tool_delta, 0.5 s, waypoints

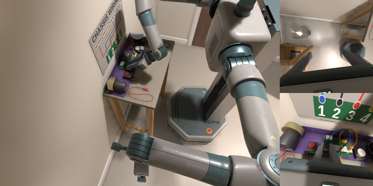R -112 963 744, -71 66 22, 30 0 95, 24. L -24 778 107, 0 100 0, 5 0 100, 128. Base. Camera 1874, -5 88 48, 100 5 0

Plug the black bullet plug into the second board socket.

R498517462499479501500 L500500500500500500500 B500500500
